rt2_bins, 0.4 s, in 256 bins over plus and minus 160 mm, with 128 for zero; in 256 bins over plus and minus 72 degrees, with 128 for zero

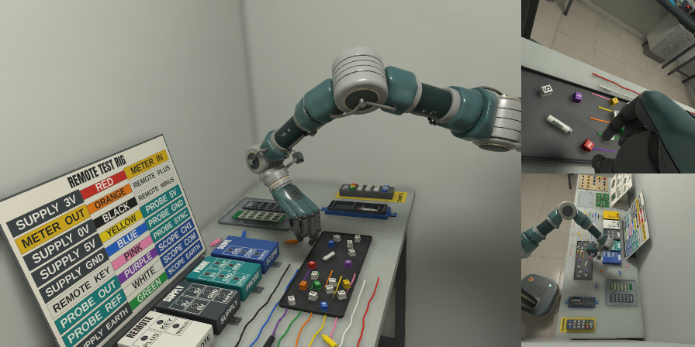R 300 -516 79, -1 -1 -100, 10 99 -1, 9, tips 15 30 125, 15 64 125, 6 44 74, -10 40 66, -21 39 59. Base. Camera 1039 26 561, -70 -64 -32, -64 76 -10

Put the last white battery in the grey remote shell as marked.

0 93 140 135 128 128 128 228 128 128 128 128 128 128 128 128 128 128 128 128 128 128 128 128 128 128
